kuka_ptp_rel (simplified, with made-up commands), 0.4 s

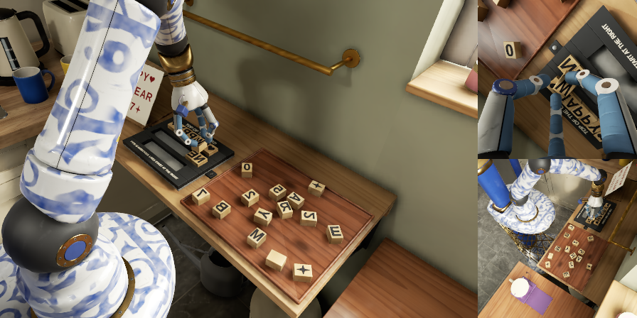R joints -5 33 35 103 -39 63 -44, 463 169 84, 6 -30 -95, -22 93 -30, 27, tips 0 -20 144, 20 9 146, -21 9 146. Torso joints 583. Base. Camera 20 -359 605, 57 51 -65, 69 -72 4

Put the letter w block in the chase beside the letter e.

PTP_REL {A1 -6.30, A2 4.48, A3 -1.56, A4 -5.56, A5 1.84, A6 4.79, A7 11.72}
GRIP(12.4)
